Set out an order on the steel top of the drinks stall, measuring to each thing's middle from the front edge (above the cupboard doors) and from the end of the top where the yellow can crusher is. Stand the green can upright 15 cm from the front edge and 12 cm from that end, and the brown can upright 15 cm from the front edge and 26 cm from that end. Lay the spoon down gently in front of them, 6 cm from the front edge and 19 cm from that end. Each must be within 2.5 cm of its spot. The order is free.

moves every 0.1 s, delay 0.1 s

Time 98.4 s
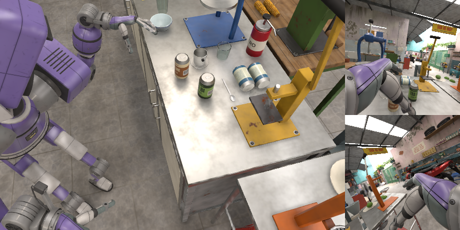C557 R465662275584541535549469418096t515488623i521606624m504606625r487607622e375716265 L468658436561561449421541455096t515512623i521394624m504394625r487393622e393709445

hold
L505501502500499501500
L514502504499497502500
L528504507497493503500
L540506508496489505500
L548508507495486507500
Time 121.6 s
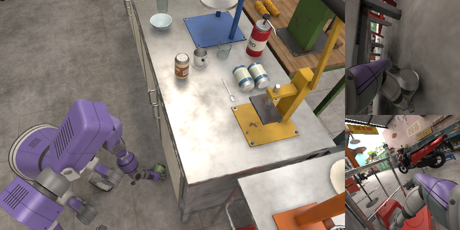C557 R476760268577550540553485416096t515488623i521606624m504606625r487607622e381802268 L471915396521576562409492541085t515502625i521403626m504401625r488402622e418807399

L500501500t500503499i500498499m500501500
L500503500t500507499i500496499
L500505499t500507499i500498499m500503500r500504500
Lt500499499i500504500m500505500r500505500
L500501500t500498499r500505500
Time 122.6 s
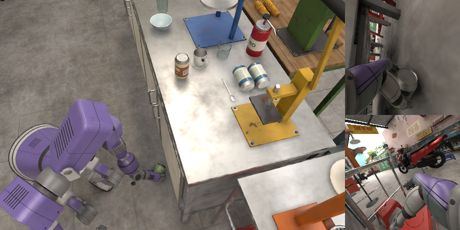C557 R476760268577550540553486416096t515488623i521606624m504606625r487607622e381802268 L471916395521576562409491541068t515495624i521412626m504413625r488412622e419807397

Lt500495500i500504500m500505500r500505500
Li500504500m499500500r500505500
Lt500496500i500504500m500499500r500505500
Lt500501500i500504500r500505500
Lt500498500i501500500m500501500r499500500
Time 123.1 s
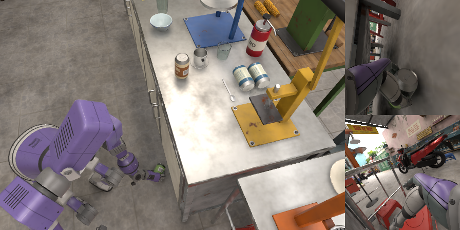C557 R476760268577550540553486416096t515488623i521606624m504606625r487607622e381802268 L471916395521576562409491541062t515492624i521417626m504414625r488418622e419807397

Lt501486499i500506499m500505499r500502500
Lt501473497i500512499m500508499r500503500
Lt502468495i499517498m500509499r501505500
hold
Lt502468494i500518498m500511499
Lr500505499
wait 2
L499493498498500500500
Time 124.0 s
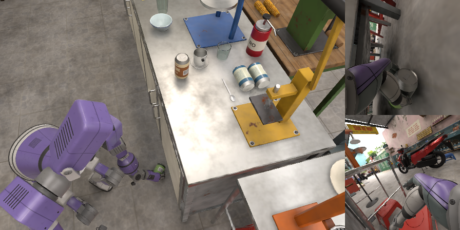C557 R476760268577550540553486416096t515488623i521606624m504606625r487607622e381802268 L471916395521576562409491541058t515490625i521418625m504416625r487419621e419807397

L499484497496499501500
L498475496494498501500
L497470494493498501500
L493466490491498501500
L491464488490498501500
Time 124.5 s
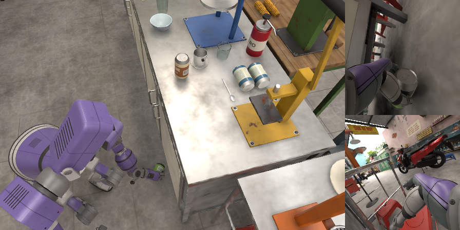C557 R476760268577550540553486416096t515488623i521606624m504606625r487607622e381802268 L469906393518582555408493539057t517489625i521418625m504416626r487420621e408802411

L486465485489498501500t499468493r501504500
L483466483488497501500
L481468482489497501500
L482469482490497502500e484485516
L485475485492498501500e489488512
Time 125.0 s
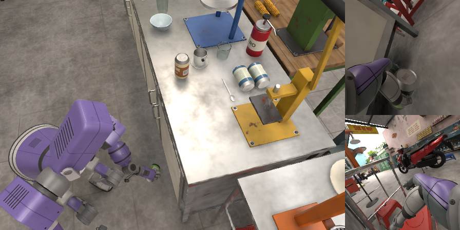C557 R476760268577550540553486416096t515488623i521606624m504606625r487607622e381802268 L461889384513592538407499536057t516489625i521418626m504416626r488419622e398794422

L489482489494499501500
L493490494
hold
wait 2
Lt498469493i499518497m501511497
R500498500 L500497500
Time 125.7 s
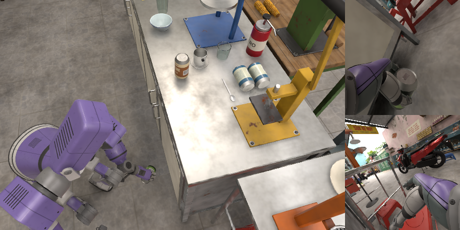C557 R476760268577550540553486416096t515488623i521606624m504606625r487607622e381802268 L457883380511594532406500535057t516489625i521418626m504416626r488419622e396791424

R500493500e503494499 L500492500e498495501
R499485500e504488498 L500485500e498490502
R499481500e505485498 L500481500e498487503
R500486500e504488498 L500485500e499490502
R501493500 L500492500e500495501
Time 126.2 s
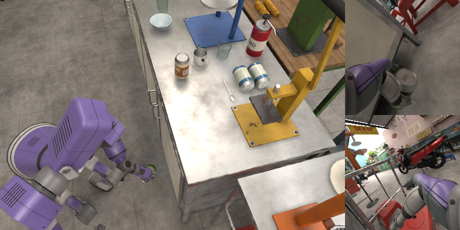C557 R475754269577550540553485416096t515488623i521606624m504606625r487607622e383797267 L457877380511594531406500535057t514490624i521419625m505417625r488419622e395787425

Le501499500
hold
Lt501468494m500510498
hold
L501496501498499500500
L502490503493499502500
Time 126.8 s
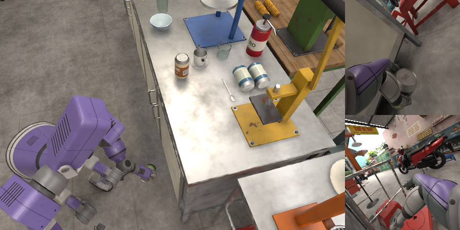C557 R476753269577550540553486416096t515488623i521606624m504606625r487607622e383796267 L457876380511594531406500535058t515490624i521419625m505417625r488420622e395786426

L503485505488499504500
L503482506484499505500
L503482506483498506500
L503482507482498506500
L504482506483499506500
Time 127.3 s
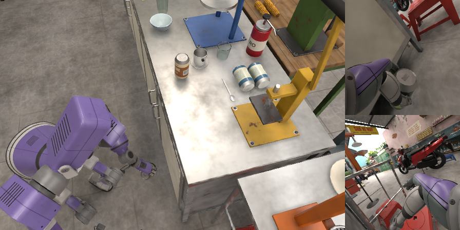C557 R476753269577550540553486416096t515488623i521606624m504606625r487607622e383796267 L458869382503600508405500532057t515490624i521419625m505417625r488420622e399776438

L503483506484499506500
L503485505487499504500
L502491503493499502500
hold
hold
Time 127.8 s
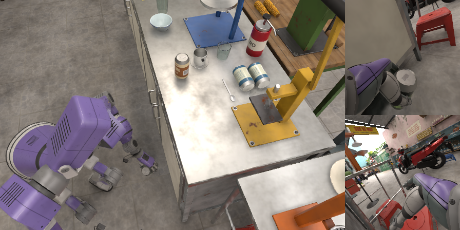C557 R476753269577550540553486416096t515488623i521606624m504606625r487607622e383796267 L459863383496599487405501531057t515490624i521419625m505417625r488420622e403769445

hold
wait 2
R500497500 L499496500t502467494i499517498m499510498
R500493500e504495505 L499492500e495495500
R499487500e504490507 L500487500e493491499
R499483500e503485508 L501482500e492488498
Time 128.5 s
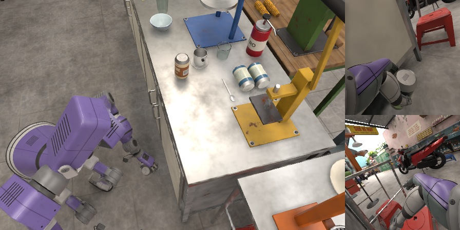C557 R476751269577550540553486416096t515488623i521606624m504606625r487607622e384795268 L459861383496599487405500531057t515490624i521418625m504416625r488420622e402767445

R499479500e503481506 L501478500e492485499
R500474500e504478505 L500474499e493481501
R499470500e506474503 L500470499e493479502
R500472500e504475504 L501471500e494479502
R500474501e501475505 L501474500e495480501
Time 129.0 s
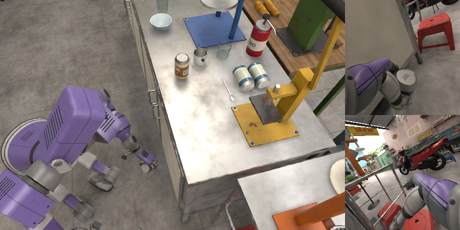C557 R475739269577550540553485416096t515488623i521606624m504606625r487607622e387783271 L459848383496599487405501531057t515489624i521418625m504416625r488420622e398758445

R500476500e497475506 L500476500500500499500e496480500
R499477500e495475506 L500476500e496481500
R499477500e495475506 L500476500e496480500
R500476500499500499500e496475506 L501476500e496481500
R500478500e496476506 L500477499e497481500
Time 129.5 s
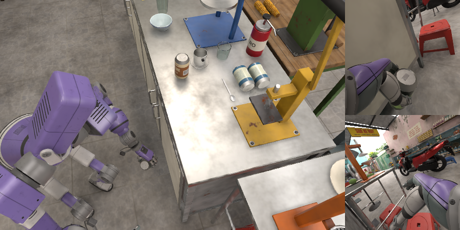C557 R475726269577550540553485416096t515488623i521606624m504606625r487607622e385770273 L459836383497599487405501530057t515489624i521418625m504416625r488420622e396748445

R500478500e497476505 L501476499e497481500
R500478500e497476505 L500477500e497481500
R500478500e496476505 L500478501t500468494m501510498r501505499e497481500
R500479500e497476505 L499478500e497481500
R500479499e497476505 L500478500e497481499
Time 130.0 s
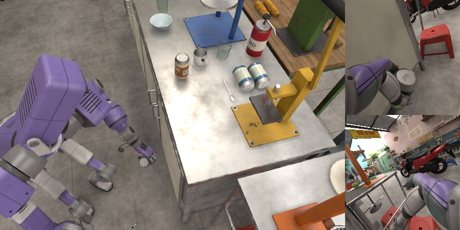C557 R475715269577550539553484416096t515488623i521606624m504606625r487607622e384758276 L460825383497599487405501531057t515490624i521418625m504416625r488420621e395738445

R500480499e496476505 L500478500e497481499
R500479500e497476504 L500478500e497481499
R500480500e498477504 L500479500e497482499
R500480500e498477504 L501479500e497482500
R500480500e498477504 L500478500e498481500
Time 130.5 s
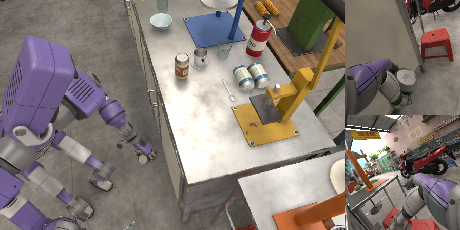C557 R475704269577550539553484416096t515488623i521606624m504606625r487607622e382746278 L460814383497599487405501530057t515490624i521418625m504416625r488420621e393729445

R500479500e499477504 L500477500e497481500
R500480500e499478504 L500479500e497482500
R500479500e500478503 L500478500e497482499
R500480500e500478503 L499479500e497482499
R500479500501500501500e500477503 L500478500e496481499
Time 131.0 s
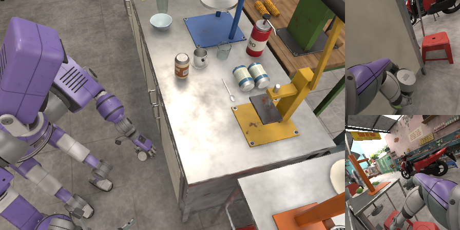C557 R476694269577550539553484416096t515488623i521606624m504606625r487607622e382734280 L460803383497599487405501531057t515490624i521418625m504416625r488420621e391720445

R500479500e500477504 L500478501500500501500e496481499
R500481500e499478505 L500479501e496482499
R500484500e497480506 L499482501e496483498
R500486499e498484505 L499485500e496486497
R500492499e500490504 L499490500e496493497
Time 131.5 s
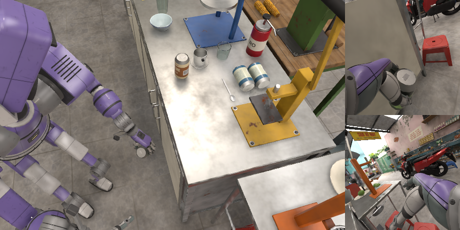C557 R476684269577550540553485416096t515488623i521606624m504606625r487607622e381723282 L459793383496599487405501531057t515490624i521418625m504416625r488420621e390711443

Re501496503 Le497498498
hold
R500499500
hold
hold
L502492494499499500500
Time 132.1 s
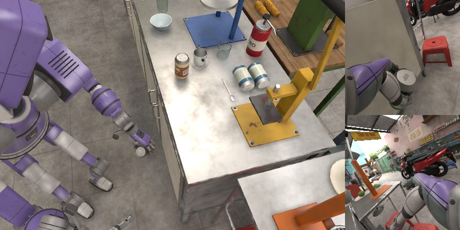C557 R476683268577550540553486416096t515488623i521606624m504606625r487607622e381723283 L459792383496599487405501531057t515490624i521418625m504416625r488420621e389710443

L504484486496497501500
L506474477493495501500
L508468470490492502500
L509463466487491502500
L509462465486490502500
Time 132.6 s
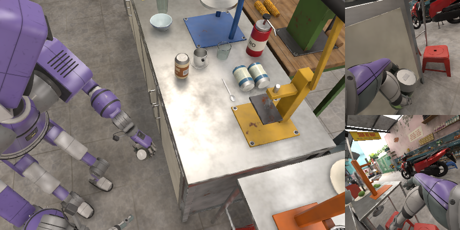C557 R476683268577550540553486416096t515488623i521606624m504606625r487607622e381723283 L462779371496596473402502520057t515490624i521418625m504416625r488420621e388713439

L510460465485490502500
L510460466485489502500
L511459466485490502500r502504500
L511459467486491502500
L512457468487492501500
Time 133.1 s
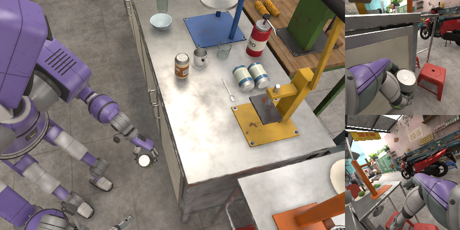C557 R476683268577550540553486416096t515488623i521606624m504606625r487607622e381723283 L468759353500586449400501502058t515490624i521418625m504416625r488419621e386721427

L513456469488493501500
L513456471488496500500
L514455473488498499500e519511479
L514455474487498499500e525508487
L515454475486497499500e529506490
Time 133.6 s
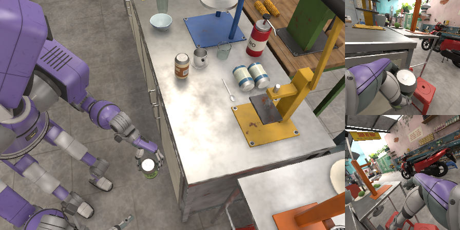C557 R476683268577550540553485416096t515488623i521606624m504606625r487607622e381722283 L475736337504573431400500494057t514490624i521418625m504416625r489419621e394727415

L515455477485497499500e526506486
L515454478485498499500e528505485
L517453479485498498500e531504486
L519455482485497498500e530503482
L523455485486497499500e529502477
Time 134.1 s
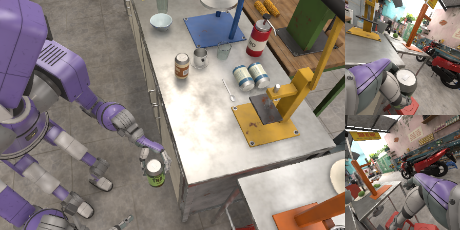C557 R476683268577550540553486416096t515488623i521606624m504606625r487607622e381723283 L484712325510552415401501489058t514490624i521419625m504416625r489419621e409730407

L527456489487497499500e531499476
L534459496490497499500t503468494r500504500e536496479
L539465504494495500500e539493482
L543472513500492501500e540490486
L545478520505489502500e540486489
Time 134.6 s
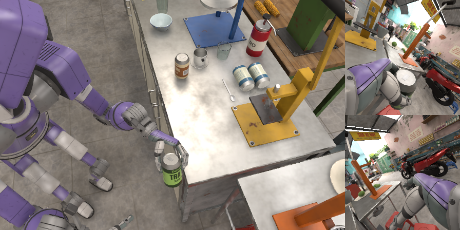C557 R476683268577550540553486416096t515488623i521606624m504606625r487607622e381723283 L502693325517540410402499482058t514490624i521418625m504416625r488419622e428727397

L545487526508486503500e536485494
L544493530509485503500
L542499531509485503500
L542500533509485503500
L541501534509485503500t504468494
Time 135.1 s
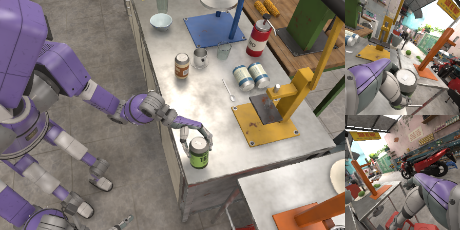C557 R476683268577550540553486416096t515488623i521606624m504606625r487607622e381722283 L525690340535554423409498458058t514490624i521418625m504416625r488419622e443720396

L540502532509486503500
L534508528508488503500
L528514522507489502500
L516519514505492502500e501499503
L506518505503495501500e497503503
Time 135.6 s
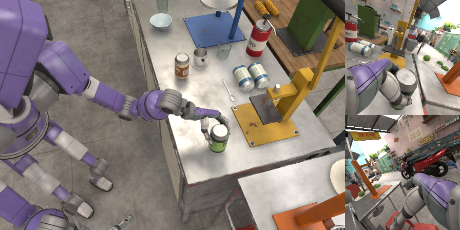C557 R476683268577550540553486416096t515488623i521606624m504606625r487607622e381722283 L541696354545565439420500440058t515490624i521418625m504417625r488419622e450715397

L501512501502497500500
hold
hold
hold
L499500500
L499501500
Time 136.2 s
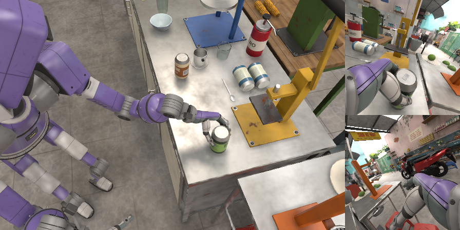C557 R476683268577550540553485416096t515488623i521606624m504606625r487607622e381723283 L542700354547566441421501438058t516490624i521418625m504417625r488420622e449716397

L500502500
L500503501
L500503501
L500499500
Lt500468493r501504500
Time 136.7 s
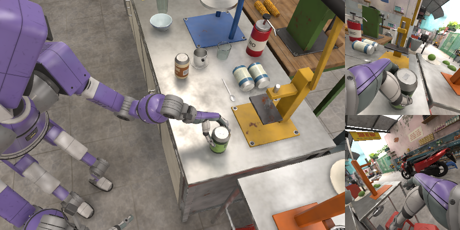C557 R476683268577550540553486416096t515488623i521606624m504606625r487607622e381723283 L542700354547566441421501438057t517490625i521418625m504417625r488420622e448716397

hold
L499499500
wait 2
L500500500t500471495i499516498m500509498
Lt500487499i499507499m500504499r500502500
Lt500501500i500499500m500499500r500499500
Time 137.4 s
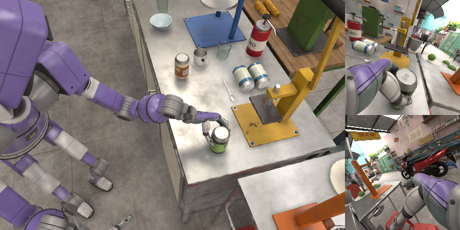C557 R476683268577550540553486416096t515488623i521606624m504606625r487607622e381723283 L542700354547566441421501438058t516490624i520418625m504416625r488419622e448716397

Lt500501500
Lt500501500i500498500m500498500r500498500
Lt500501500i500498500m500498500r500497500
Lt500503500i500496500m500496500r500496500
Lt500510499i500491500m500491500r500490500
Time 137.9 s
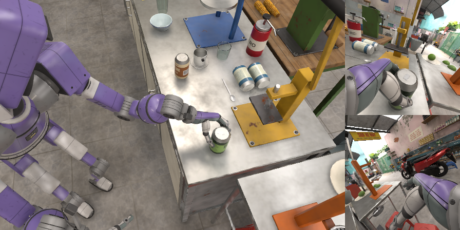C557 R476683268577550540553486416096t515488623i521606624m504606625r487607622e381723283 L542700354547566441421501438064t516493624i521415625m504413626r488416622e448716397

Lt500508500i500493500m500493500r500491500
Lt500505500m500496500
Li500498500r500497500
L499493502t499505500i500493500m500495500r500493500
L497484504t500510499i500491500m500489500r500488500
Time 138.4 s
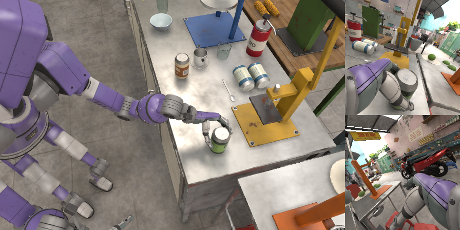C557 R476683268577550540553486416096t515488623i521606624m504606625r487607622e381723283 L542700354547566441421501438081t515502624i521406626m504406626r488406622e448716397

L495472507t500511499i500492500m500488500r500490500
L493462509i500494499r500492500
L491456511i500496499
L490456514
L487463524500498501500e516484509
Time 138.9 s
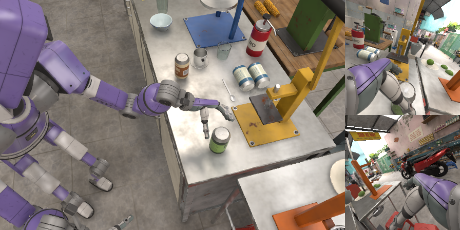C557 R476683268577550540553486416096t515488623i521606624m504606625r487607622e381723283 L538681359547566441422501438096t515512623i521395624m504394626r488393622e456710397

L484475534501495502500e508490516
L481485543501491502500e501496520
L479491549501489502500
L478496550501488502500
L479496551501487502500
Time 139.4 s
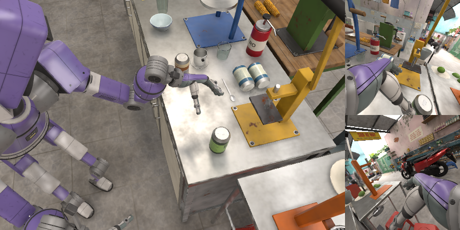C557 R476683268577550540553486416096t515488623i521606624m504606625r487607622e381723283 L528673381554568449432499427096t515512623i521395624m504394626r488393622e456708406

L480497548502487503500
L481497545502487503500e494494529
L483498542501488503500e487481561
L481497545501487503500e477466585
L479496549501486503500e471459582
